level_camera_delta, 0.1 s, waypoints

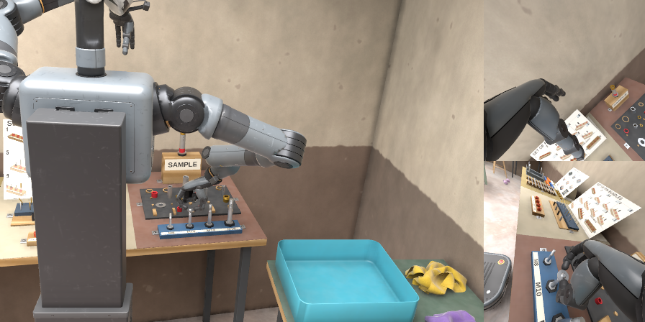R -108 801 1470, -6 99 -12, -93 -1 37, 9, tips 17 28 108, 25 62 110, 6 45 65, -13 42 58. L -367 300 1663, 0 100 0, 11 0 -99, 96, tips 17 13 122, 29 -106 123, 6 -107 125, -18 -107 121. Camera 875, 3 38 92, 100 -9 0

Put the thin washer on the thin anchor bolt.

R500519500501500500491t501504499i500495498m500500500r500499501 L500501501
